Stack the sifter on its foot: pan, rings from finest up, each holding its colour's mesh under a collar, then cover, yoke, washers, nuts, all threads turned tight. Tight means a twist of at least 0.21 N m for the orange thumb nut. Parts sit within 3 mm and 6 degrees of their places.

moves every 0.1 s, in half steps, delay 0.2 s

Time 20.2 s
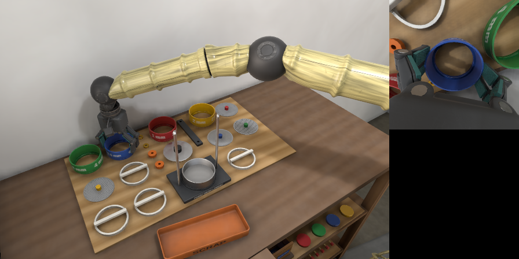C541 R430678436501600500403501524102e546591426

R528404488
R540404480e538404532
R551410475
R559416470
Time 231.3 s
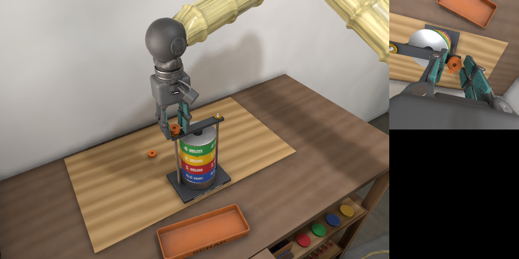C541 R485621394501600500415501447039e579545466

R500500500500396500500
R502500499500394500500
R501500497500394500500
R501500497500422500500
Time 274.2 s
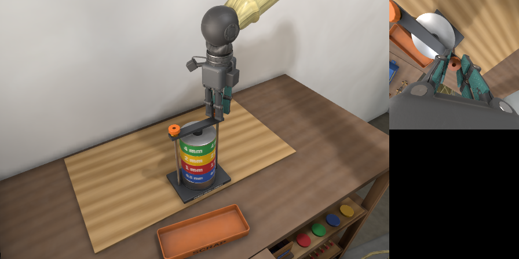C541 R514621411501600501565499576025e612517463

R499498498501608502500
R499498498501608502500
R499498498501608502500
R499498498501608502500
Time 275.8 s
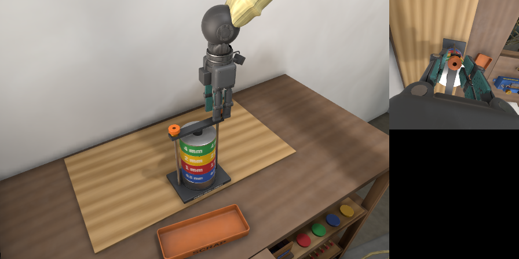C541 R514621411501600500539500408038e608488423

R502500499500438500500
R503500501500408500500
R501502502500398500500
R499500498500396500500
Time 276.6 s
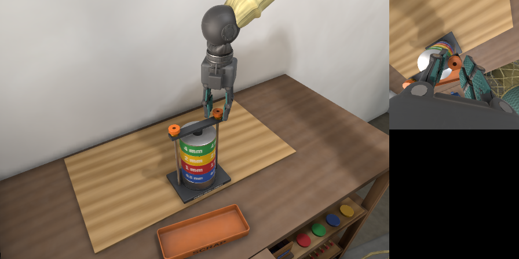C541 R514621411501600501599499483038e611502446

R501500497500398500500
R501500497500396500500
R499500498500396500500
R500502500502396499500
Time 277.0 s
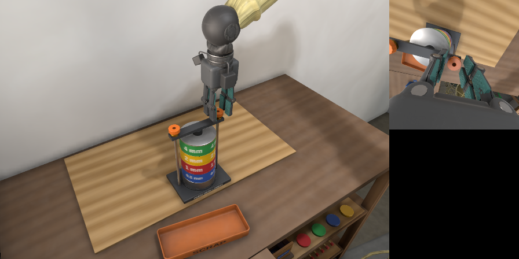C541 R514621411501600500582499557038e612514460

R502500499502396499500
R501498497499396498500
R501500497499398498500
R500502500500398500500
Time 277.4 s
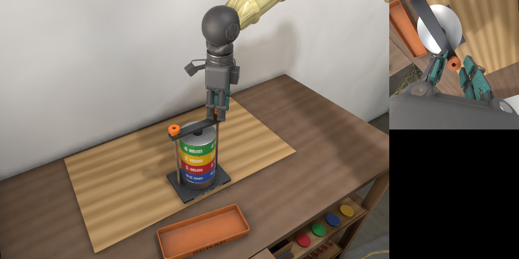C541 R514621411501600501517499599038e612525469

R500500500500396500500
R501498497500396500500
R501500497500396500500
R500502500500396500500
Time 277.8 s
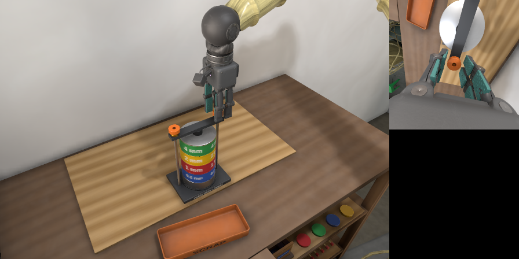C541 R514621411501600501443500582038e611534475

R500500500500396500500
R501500497499396498500
R501500497500396500500
R499500498500396500500
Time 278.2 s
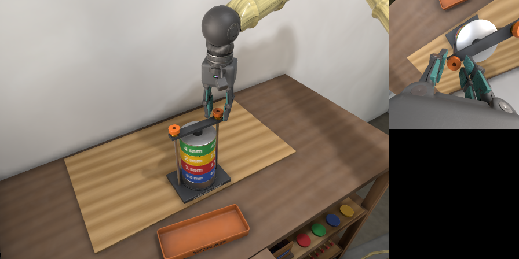C541 R514621411501600501402501518038e610541479

R500500500500396500500
R500498500500396500500
R501500497500396500500
R501500497500416500500
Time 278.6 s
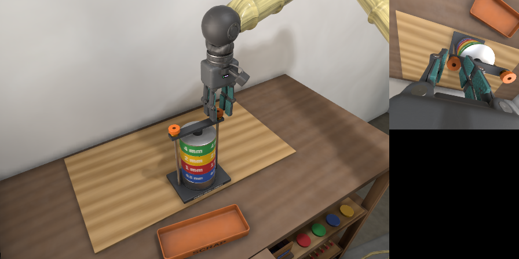C541 R514621411501600500418501443038e609547482

R499500498500458500500
R500498500500488500500
hold
hold
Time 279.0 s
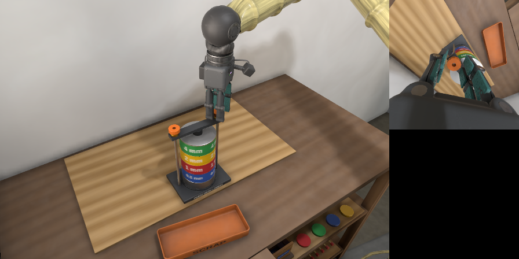C541 R514621411501600500463501407038e609550483

R501500497500502500476
hold
hold
hold
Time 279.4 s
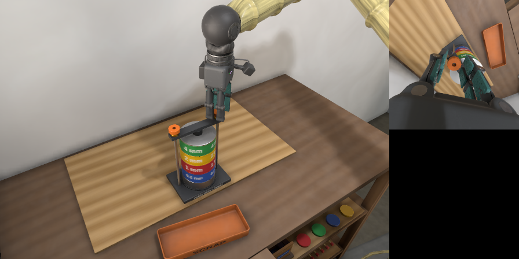C541 R514621411501600500463500407038e609550483

hold
hold
R499498498500518500500
R499498498500560500500
R499498498500592500500
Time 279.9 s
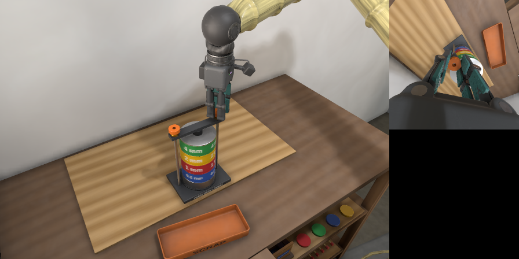C541 R514621411501600500463501407025e609550483

R499498498500602500500
R499498498500604500500
R499498498500604500500
R500498500500604500500
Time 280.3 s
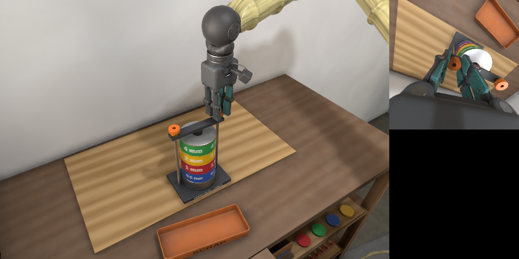C541 R514621411501600500418501443025e609546482

R500498500500604500500
R500498500500604500500e501476487
R500498500500604500500
R500498500500604500500
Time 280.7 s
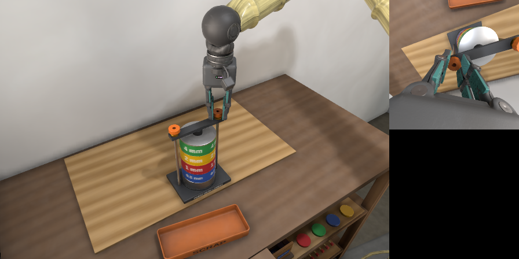C541 R514621411501600500402501517025e610541479

R499498498500606500500
R499498498500608500500
R500498500500608500500
R502498499499608498500
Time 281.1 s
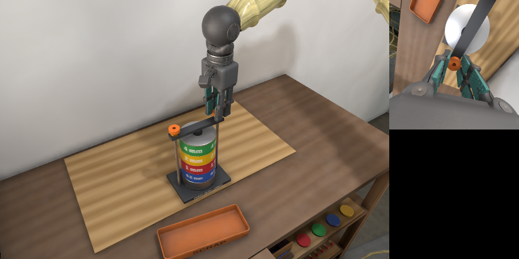C541 R514621411501600500443500582025e611534476

R502498499499610498500
R501498497500610500500
R501498497500610500500
R499496498500604500500
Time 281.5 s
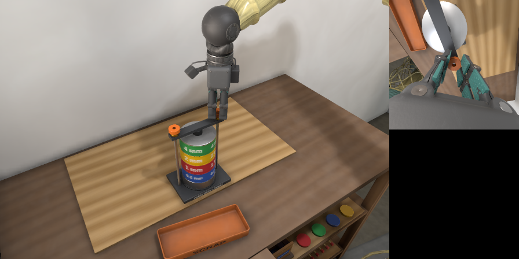C541 R514621411501600500520500598025e612525470

R499496498502570499500
hold
R499496498500508500500
hold
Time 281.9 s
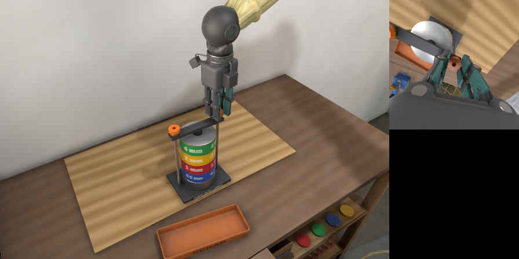C541 R514621411501600500577499563026e612516462

R499496498500504500519
hold
hold
hold
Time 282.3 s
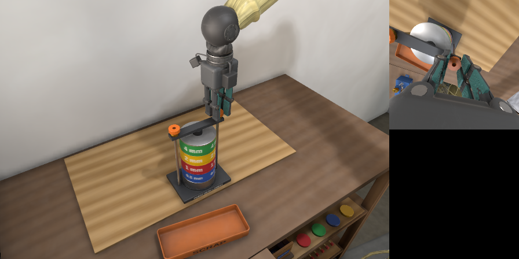C541 R514621411501600501579499561040e612515461

R500502500500498500500
R502500499500468500500
R502500499500436500500
R500500500500420500500
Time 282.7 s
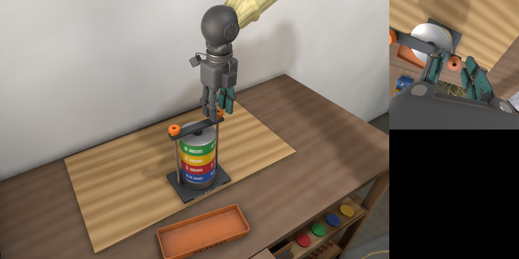C541 R514621411501600501579499561045e612515461

R500500500500418500500
R499500498500418500500
R501500497500416500500
R502500499500416500500
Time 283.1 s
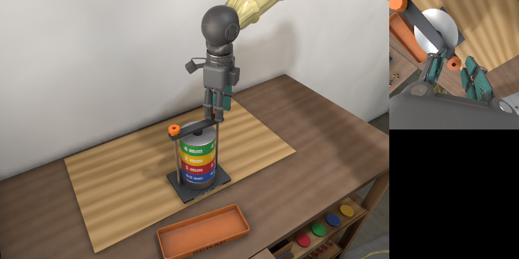C541 R514621411501600501536499593045e612523468

R500500500500422500500
R500500500499450498500
R499500498500480500500
hold
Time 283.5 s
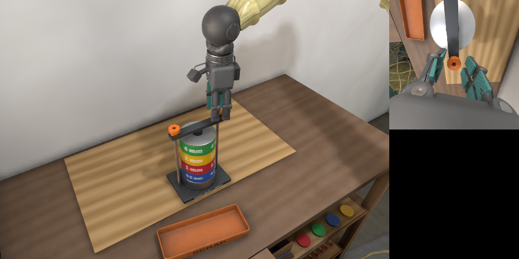C541 R514621411501600501475500597045e611530473

hold
R501470497500496500500
R498440497499488498500
R493420493500478500500
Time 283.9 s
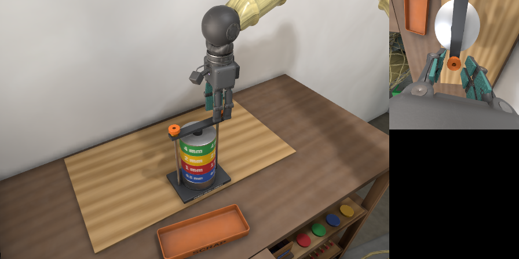C541 R514621411501600501466500594045e611531474

R485416488500468500500
R472420483500464500500
R460430476500464500500
R446448466500464500500
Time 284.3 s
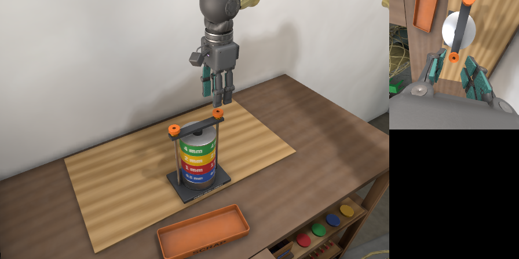C541 R512605410501600500452500588045e613528472

R434466460502462499500
R429494456502462499500
R430522458500464500500
R439548464498464501500
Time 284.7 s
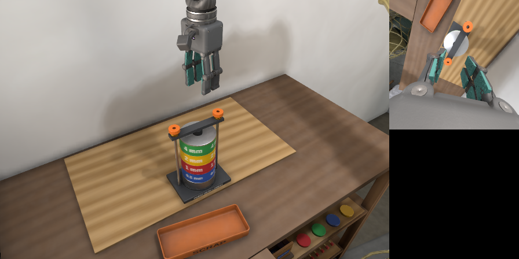C541 R501593403501600500429500571045e603524465

R452566472498464501500
R467576479499464503500
R478582486499464503500
R490576492500470500500
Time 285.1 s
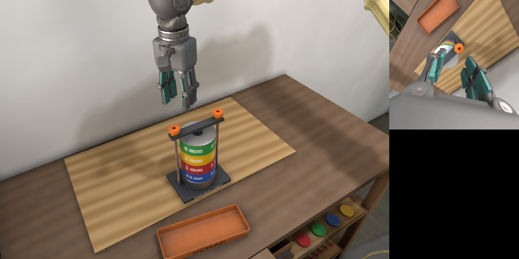C541 R488602396502600500413501549045e587527459

R496566498500480500500
R499546498499490503500
R502526499
R502510499500500500500
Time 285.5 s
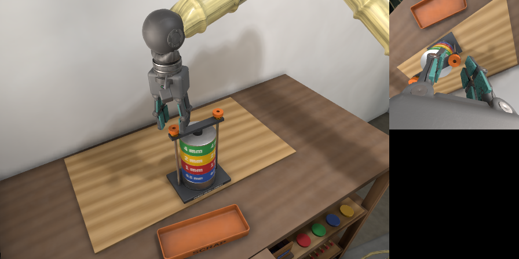C541 R485618394502600501404502529045e580534460

hold
hold
hold
R502500499500500500469
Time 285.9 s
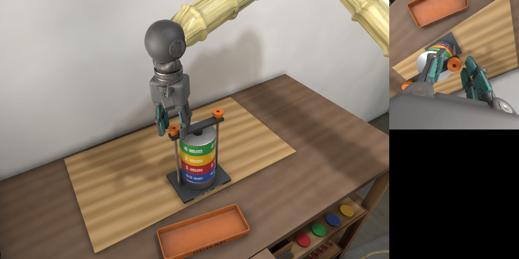C541 R485622394501600500404501527045e580535461

hold
hold
hold
R502498499500506500500
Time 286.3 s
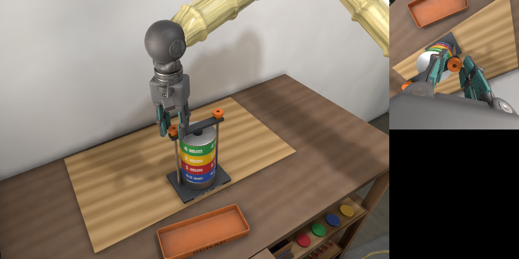C541 R485622394501600500404501527027e580535461

R502498499500542500500
R502498499500582500500
R502498499500600500500
R502498499500602500500
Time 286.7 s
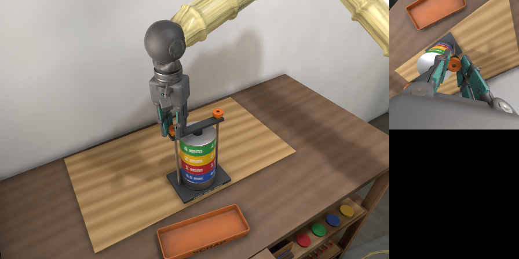C541 R485622394501600500408501539025e580534460

R502498499500604500500
R502498499502604499500
R503498498502604499500
R503498498502604499500
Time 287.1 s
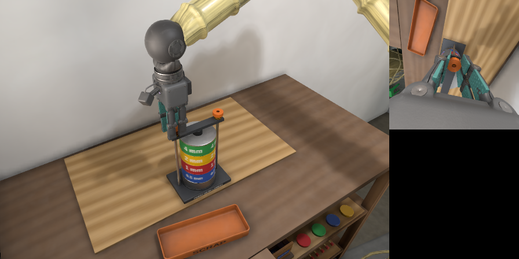C541 R484622394501600500459500591025e581527455

R503498498500604500500
R502498496500604500500
R502498496502604499500e503448440
R502496496502604499500
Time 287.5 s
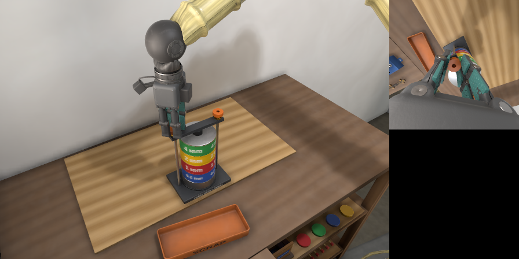C541 R485622394501600500534500594025e582518447

R502496496501604497500
R501496497499604498500
R501496497500604500500e498450422
R499496496502598499500
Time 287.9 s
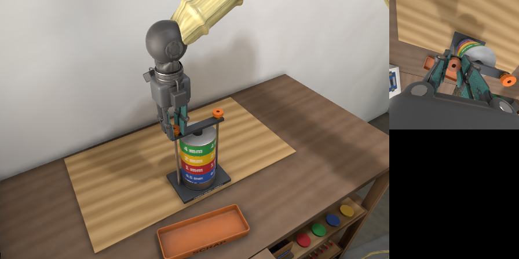C541 R485622394501600500590499544025e583508435

R499496496502562499500
hold
hold
hold
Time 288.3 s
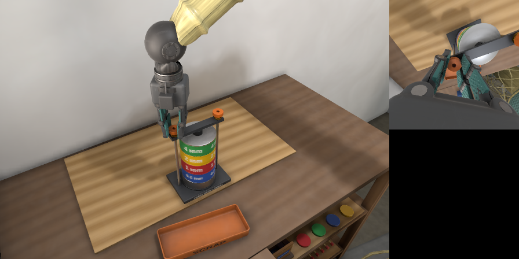C541 R485622394502600501599499483025e582500422

hold
R499496498498506501525
hold
hold
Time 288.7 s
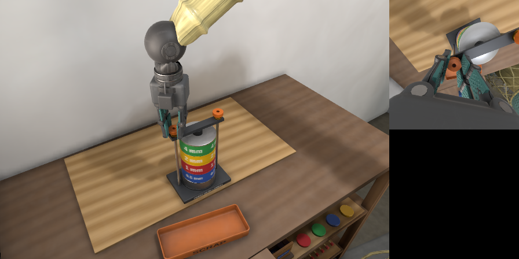C541 R485622394502600501598499482025e582499421

hold
R502496499
R502476499e513502515
R503452498e522506536
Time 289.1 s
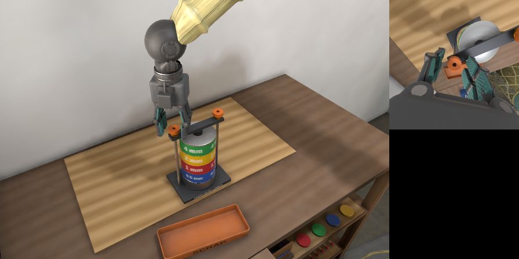C541 R485622394501600500598499480050e582499421

R511432495e533514560
R522424490e540520570
R537428483e546504546
R545436477e546496532
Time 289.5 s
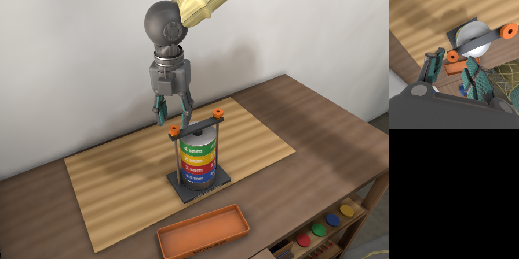C541 R486610393501600500598499480050e587500428

R545446474e538502532
R538458482e530502523
R525474490e518502517
R514486493e508508516
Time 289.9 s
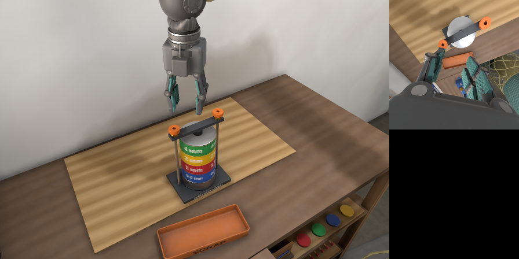C541 R495597388500600500598500480050e597501437

R507492493e499508510
hold
hold
hold
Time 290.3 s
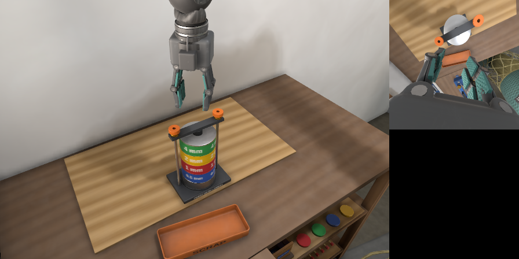C541 R498594387501600500598499480050e600502441

hold
hold
hold
hold
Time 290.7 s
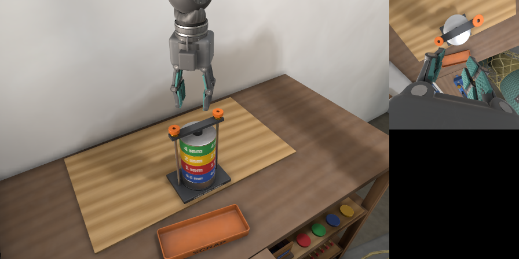C541 R498594387501600500598499480050e600502441

hold
hold
hold
hold
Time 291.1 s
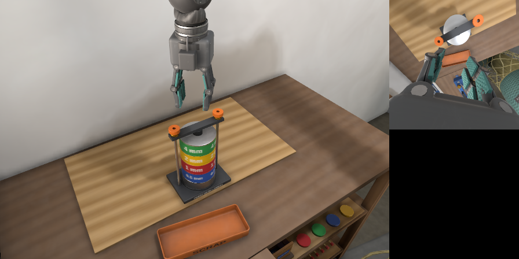C541 R498594387501600500598499480050e600502441

done
